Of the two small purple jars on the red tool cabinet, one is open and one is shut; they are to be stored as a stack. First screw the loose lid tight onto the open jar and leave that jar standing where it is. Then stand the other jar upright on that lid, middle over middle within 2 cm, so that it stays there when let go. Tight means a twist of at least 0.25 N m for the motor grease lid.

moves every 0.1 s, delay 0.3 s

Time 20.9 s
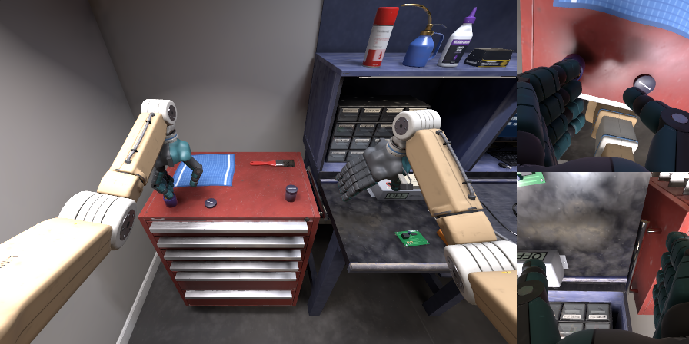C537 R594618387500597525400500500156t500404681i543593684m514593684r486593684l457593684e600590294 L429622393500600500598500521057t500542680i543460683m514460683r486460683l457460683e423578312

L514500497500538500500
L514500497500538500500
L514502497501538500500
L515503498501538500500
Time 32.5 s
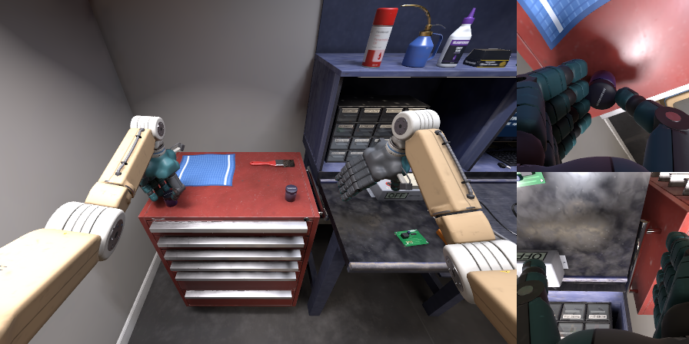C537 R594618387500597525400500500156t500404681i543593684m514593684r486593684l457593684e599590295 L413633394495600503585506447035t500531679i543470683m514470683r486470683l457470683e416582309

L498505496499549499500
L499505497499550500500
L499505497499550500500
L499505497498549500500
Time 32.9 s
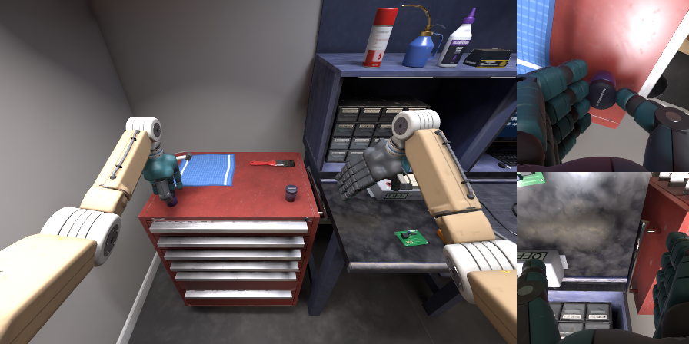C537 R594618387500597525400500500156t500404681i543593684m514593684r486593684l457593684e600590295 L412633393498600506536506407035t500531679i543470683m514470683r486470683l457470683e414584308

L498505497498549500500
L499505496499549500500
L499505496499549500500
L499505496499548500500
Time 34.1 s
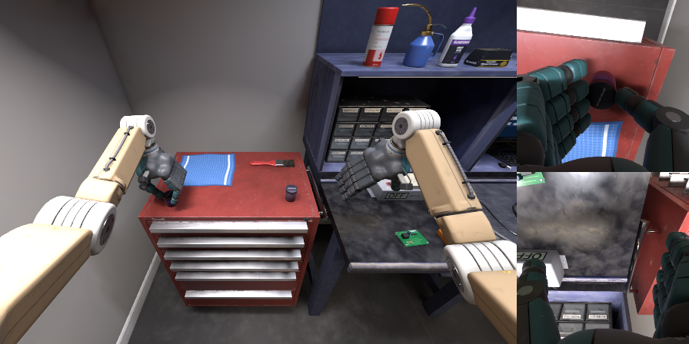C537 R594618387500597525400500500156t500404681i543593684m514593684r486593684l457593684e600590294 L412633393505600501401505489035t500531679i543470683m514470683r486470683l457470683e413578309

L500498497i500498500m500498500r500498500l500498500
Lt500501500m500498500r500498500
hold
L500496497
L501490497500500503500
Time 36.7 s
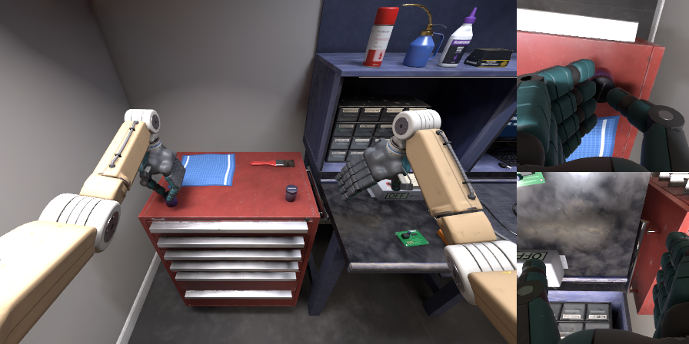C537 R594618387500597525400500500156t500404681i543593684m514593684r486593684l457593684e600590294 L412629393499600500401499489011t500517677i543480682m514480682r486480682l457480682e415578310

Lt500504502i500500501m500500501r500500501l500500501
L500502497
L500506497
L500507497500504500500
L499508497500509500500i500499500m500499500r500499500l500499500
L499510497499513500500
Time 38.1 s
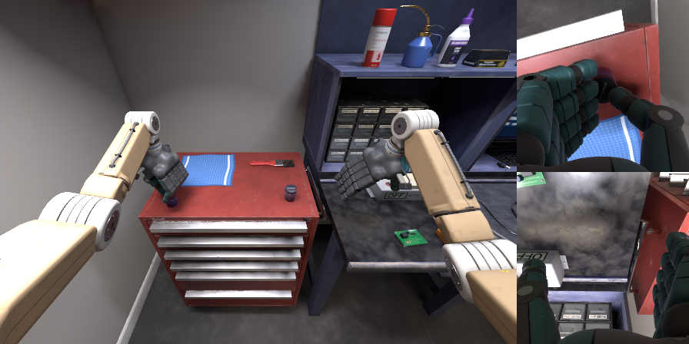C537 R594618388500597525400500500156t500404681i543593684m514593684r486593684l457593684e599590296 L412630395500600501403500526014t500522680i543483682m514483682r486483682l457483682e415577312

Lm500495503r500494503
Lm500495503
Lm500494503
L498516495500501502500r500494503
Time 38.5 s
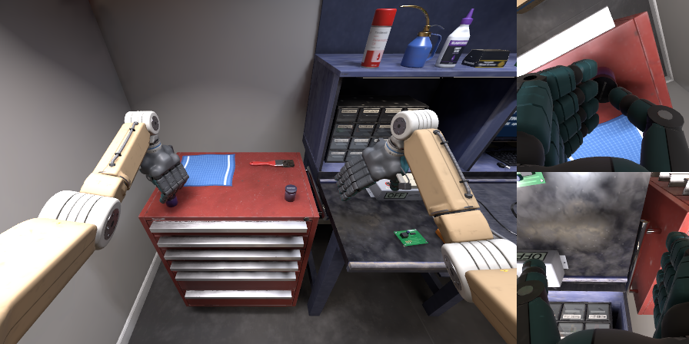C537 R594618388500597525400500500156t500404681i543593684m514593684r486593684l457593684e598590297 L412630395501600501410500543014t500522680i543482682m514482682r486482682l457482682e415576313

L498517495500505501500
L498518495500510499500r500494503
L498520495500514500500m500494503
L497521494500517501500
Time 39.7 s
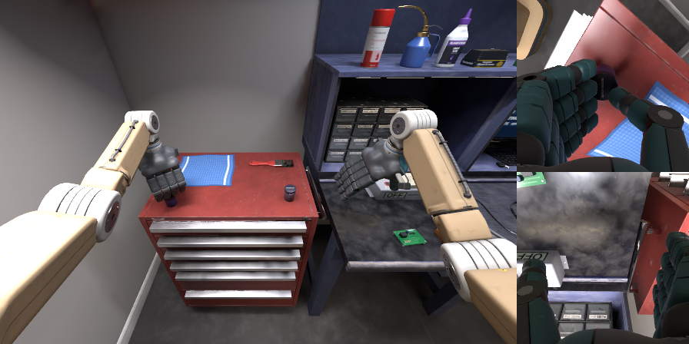C537 R593618388500597525400500500156t500404681i543593684m514593684r486593684l457593684e597590297 L412630396503600499443502582015t500522680i543481683m514481683r486481683l457481683e415573315

L492527493501501501500
hold
Lr500499501
hold
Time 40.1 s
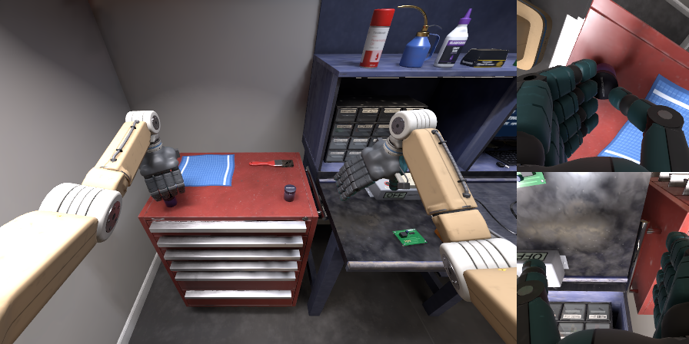C537 R593618389500597525400500500156t500404681i543593684m514593684r486593684l457593684e597590298 L412630396502600499451502587015t500522680i543482683m514482683r486482683l457482683e415573315

L494524493501503501500m500492505
L495520494501506501500
L496517495501507500500
L496514495502506500500
L497511494502506500500
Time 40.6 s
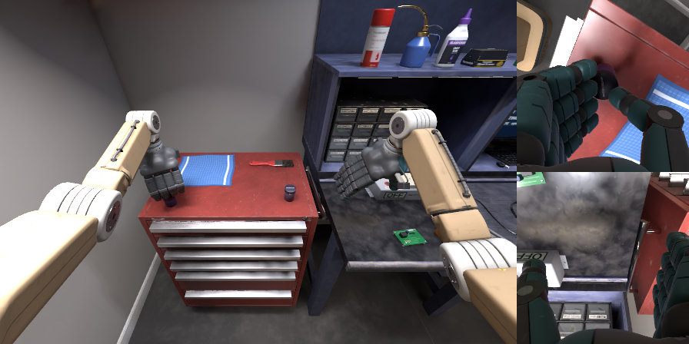C537 R593618388500597525400500500156t500404681i543593684m514593684r486593684l457593684e597590297 L412630396502600499453502588015t500522680i543482683m514482683r486482683l457482683e415573315

R499498498 L498508494501506500500m500492504
L499506495501506500500
L500504496501505500500
L500502496501504500500
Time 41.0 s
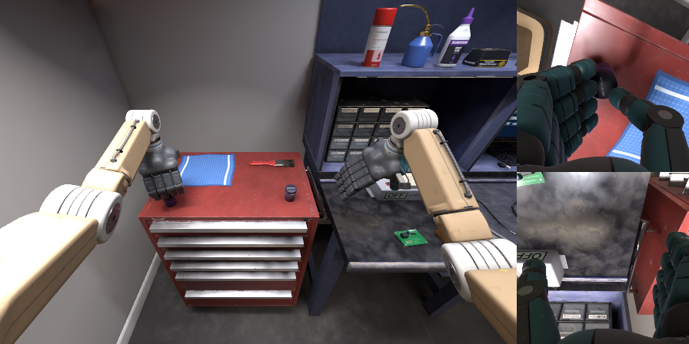C537 R593618388500597525400500500156t500404681i543593684m514593684r486593684l457593684e598590296 L413629395502600499461502592016t500522680i543481684m514481684r486481684l457481684e416574313

L500500496502504500500
L500498496
L500496496501498500500t500503500i500498499m500491503r500498499l500498499
L499496496500484501500t500508500i500493499m500485502r500493499l500493499
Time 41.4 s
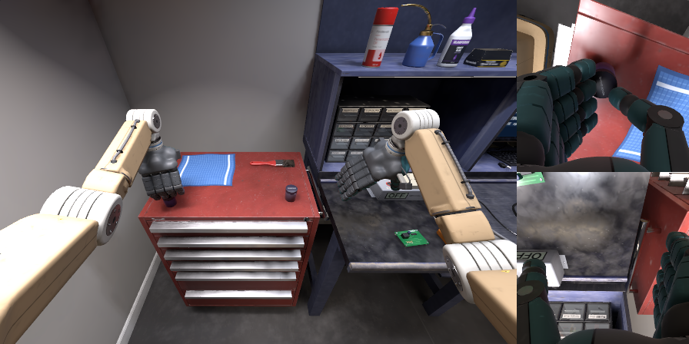C537 R594618387500597525400500500156t500404681i543593684m514593684r486593684l457593684e599590295 L414629394502600498467502594016t500522680i543480684m514480684r486480684l457480684e416575312

L498496496500469501500t500512500i500490499m500488500r500490499l500490499
L498496496501462501500m500492499
L498497496501462500500
L498497497500462500500
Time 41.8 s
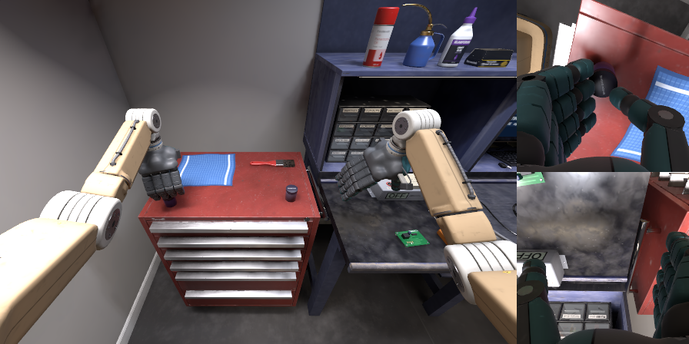C537 R594618387500597525400500500156t500404681i543593684m514593684r486593684l457593684e600590294 L414628394501600499460501592022t500524680i543476684m514476684r486476684l457476684e416577311

L498498497500461500500
L498497497500461500500
L498497497500461500500
L498496497500462500500
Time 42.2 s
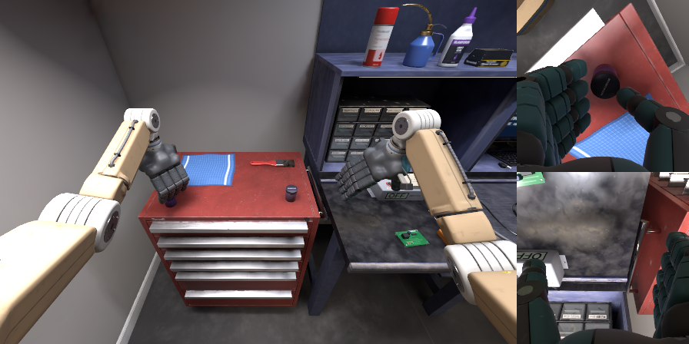C537 R594618387500597525400500500156t500404681i543593684m514593684r486593684l457593684e600590294 L413628393500600500417500555039t500533680i543469683m514469683r486469683l457469683e415577310

L498497496501465500500
L498497497501478500500
L499499497500492500500
hold
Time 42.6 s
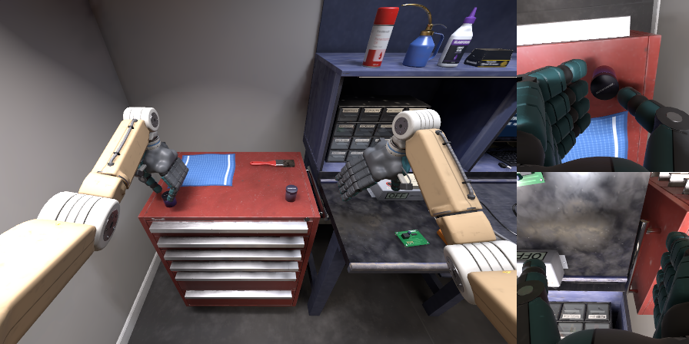C537 R594618387500597525400500500156t500404681i543593684m514593684r486593684l457593684e600590294 L412627393500600500400500499040t500534680i543469683m514469683r486469683l457469683e415577310

L500499497
Lt500497500i500503500m500503500r500503500l500503500
L499501497500500500500t500495500i500505500m500505500r500505500l500505500
L498503496t500492500i500507500m500507500r500507500l500507500
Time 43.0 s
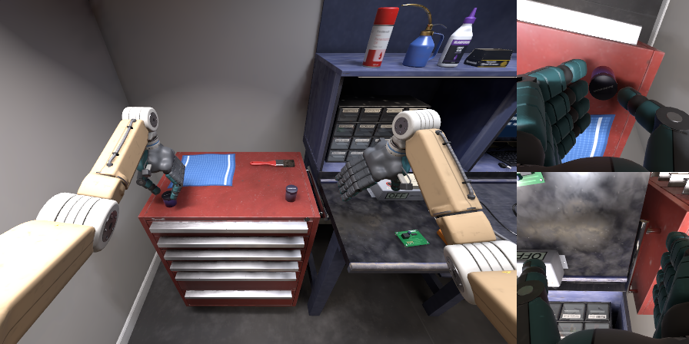C537 R594618387500597525400500500156t500404681i543593684m514593684r486593684l457593684e600590294 L412627393500600500402500479040t500534680i543469683m514469683r486469683l457469683e415577310

L498503496t500493500i500506500m500506500r500506500l500506500
Lt500493498i500502499m500502499r500502499l500502499
L500499498t500498500i500501500m500501500r500501500l500501500
Lt500496500i500504500m500504500r500504500l500504500
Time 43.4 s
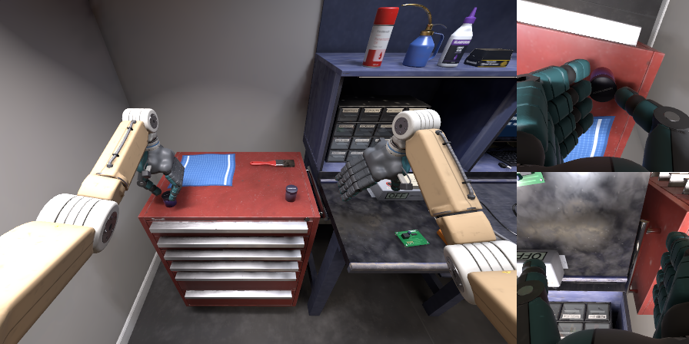C537 R594618387500597525400500500156t500404681i543593684m514593684r486593684l457593684e600590294 L412628393499600500402499479030t500530680i543474683m514474683r486474683l457474683e414578310

hold
Lt500496500i500504500m500504500r500504500l500504500
Lt500493498i500502499m500502499r500502499l500502499
Lt500483494i500506498m500506498r500506498l500506498
Lt500498499i500501500m500501500r500501500l500501500
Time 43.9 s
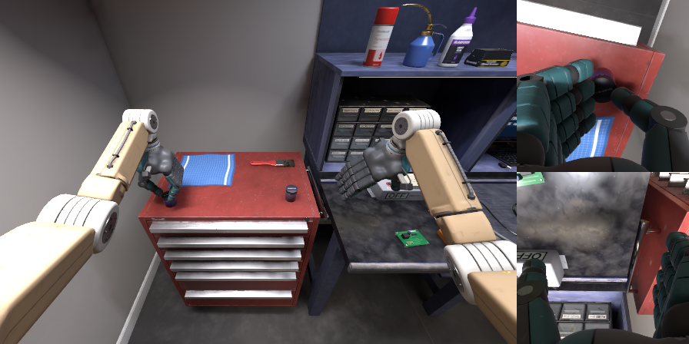C537 R594618387500597525400500500156t500404681i543593684m514593684r486593684l457593684e600590294 L411629393500600500402499479021t500525680i543479683m514479683r486479683l457479683e414578310

L499499497t500493497i500503499m500503499r500503499l500503499
L499502497t500507503i500498501m500498501r500498501l500498501
L499506497
L499506497500503500500
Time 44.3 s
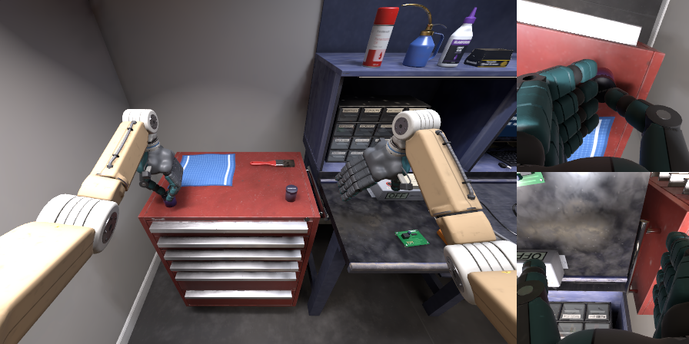C537 R594618387500597525400500500156t500404681i543593684m514593684r486593684l457593684e600590294 L412628393500600500402499479007t500515677i543483682m514483682r486483682l457483682e415578310

L498507496500507501500m500498501r500498501
L498510496500510500500t500505502m500498502r500498502
L497512496499512500500t500505502
L497514495499512500500t500506502m500497502r500497502
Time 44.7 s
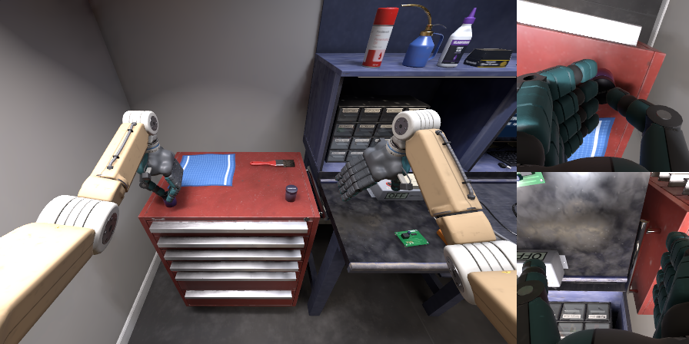C537 R594618387500597525400500500156t500404681i543593684m514593684r486593684l457593684e600590295 L411630393499600500402500481011t500519679i543482682m514482682r486482682l457482682e414578310

L497516495499512500500
L497517494499510500500t500507503i500498501l500498501
L497517494499507500500m500496502r500496502
L497517494499504500500t500508503
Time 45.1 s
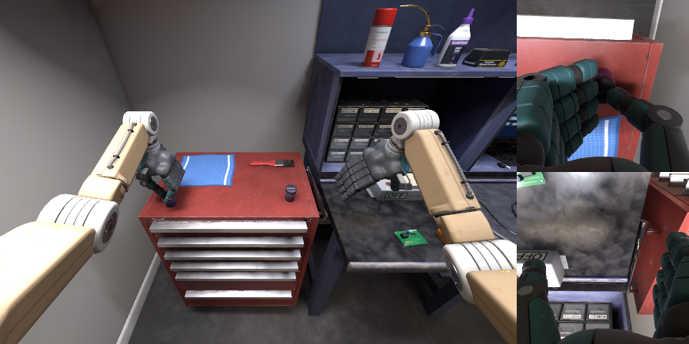C537 R594618387500597525400500500156t500404681i543593684m514593684r486593684l457593684e599590296 L411630394499600501400499495011t500519679i543483683m514483683r486483683l457483683e414578311

R499498499 Lt500509503m500495503r500495503
hold
Lt500510504m500494503
L497517494499501501500r500494503
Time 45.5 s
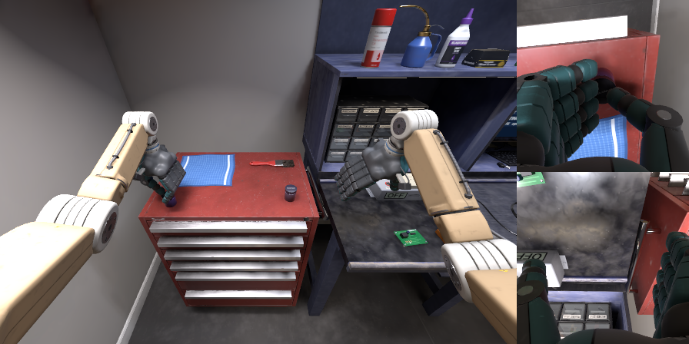C537 R593618388500597525400500500156t500404681i543593684m514593684r486593684l457593684e598590296 L410630394500600501400499508011t500519679i543483683m514483683r486483683l457483683e413578311

L496519494499504501500t500511504
L496521494499507500500m500493503r500493503
L495523493498510500500t500508502
L495525492498512501500t500498499m500493503r500493503
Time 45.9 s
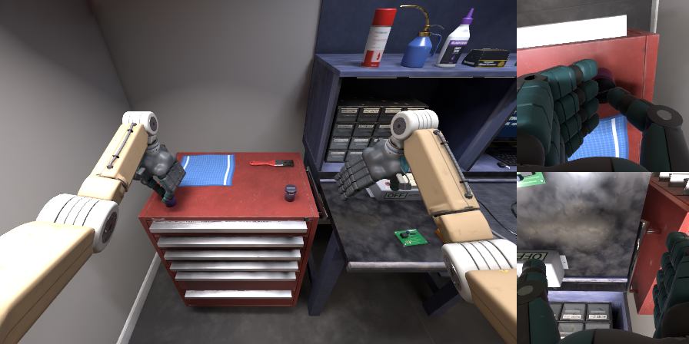C537 R593618388500597525400500500156t500404681i543593684m514593684r486593684l457593684e598590296 L410629394499600501401499510012t500520680i543483683m514483683r486483683l457483683e414578311

L495527492499512502500t500495498
L494528491499513502500t500494498m500493503r500493503
L493529490498513502500
L493530490498513503500
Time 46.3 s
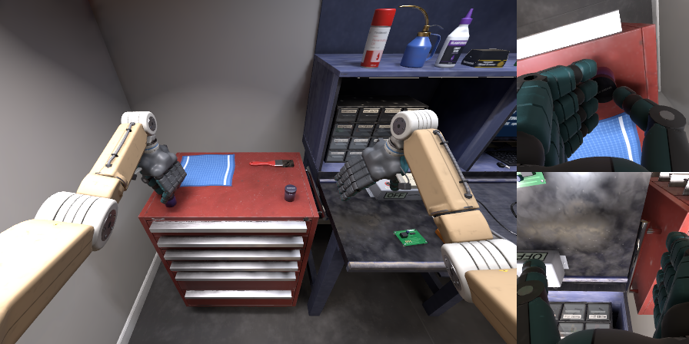C537 R593618388500597525400500500156t500404681i543593684m514593684r486593684l457593684e598590297 L410630395501600502403501525020t500527682i543482683m514482683r486482683l457482683e413577312

L493530490499514503500r500493504
L493530490499514503500m500493504
L493531490499513503500
L493531491499511504500r500492504
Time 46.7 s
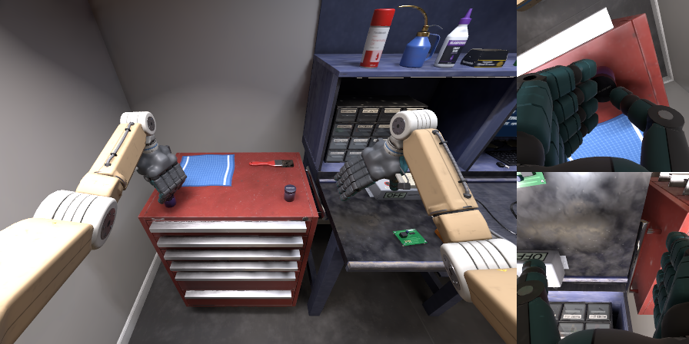C537 R593618388500597525400500500156t500404681i543593684m514593684r486593684l457593684e597590297 L410630395502600501410501544016t500523681i543481683m514481683r486482683l457481683e412576313

L494531491499507503500
Lm500492504
L493530491500501503500
hold
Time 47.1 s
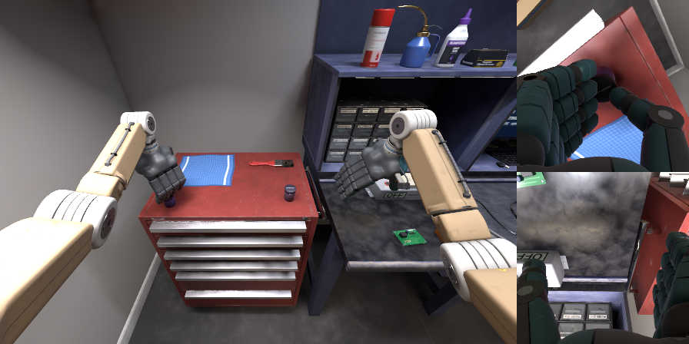C537 R593618388500597525400500500156t500404681i543593684m514593684r486593684l457593684e597590298 L410630395502600501419501559016t500523681i543481683m514481683r486482683l457481683e412576313

hold
L494525492500506503500
L495521493500511503500
L496517494500511503500m500492504r500492504
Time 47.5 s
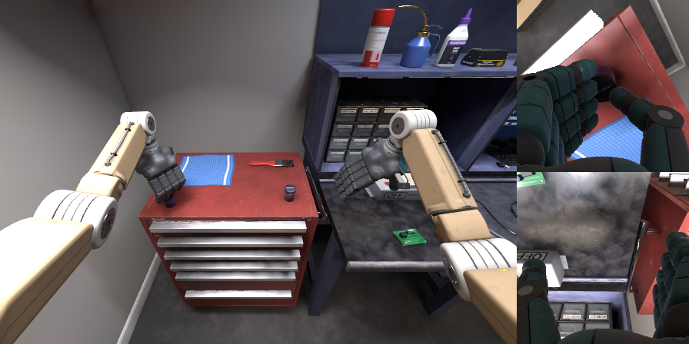C537 R593618388500597525400500500156t500404681i543593684m514593684r486593684l457593684e597590298 L410630395502600501420501560016t500523681i543481683m514481683r486481683l457481683e412576313

L498514494500509503500m500492504r500492504
L499512494500509502500
L499509495501508502500
R499498498 L499507495501507502500
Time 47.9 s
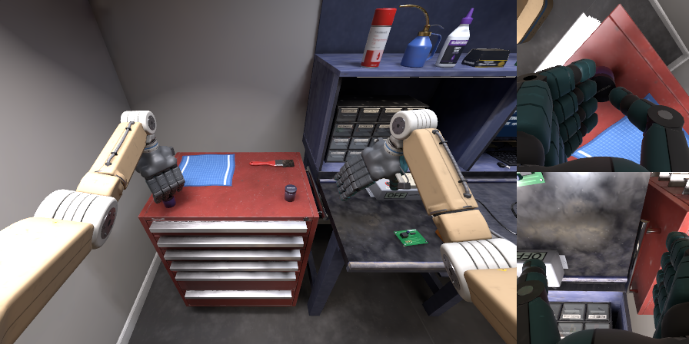C537 R593618388500597525400500500156t500404681i543593684m514593684r486593684l457593684e598590297 L410629395501600500427501568016t500523681i543481684m514480684r486481684l457481684e413576312

L500505495501507501500m500494503r500494503
L500503496500506501500m500495503
L500501496500505501500
L500499496m500496502r500496502
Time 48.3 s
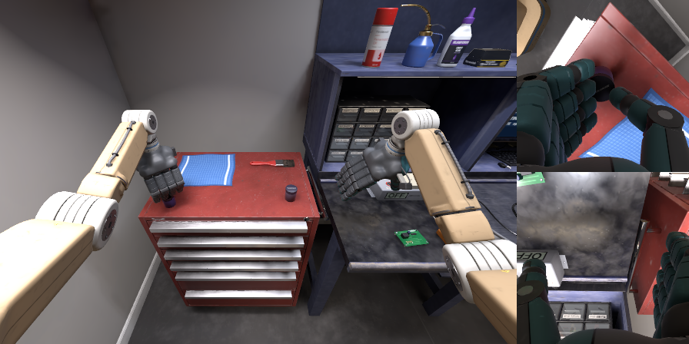C537 R594618387500597525400500500156t500404681i543593684m514593684r486593684l457593684e599590295 L411629394500600500436500577018t500523681i543479684m514479685r486479684l457479684e414577311

L500496496t500502500i500500499m500494502r500494502l500500499
L499493497t500503500i500499499m500494501r500493501l500499499
L500488497t500502500i500501499m500499499r500498500l500501499
L504482497t500506499i500497498m500496498r500496498l500497498
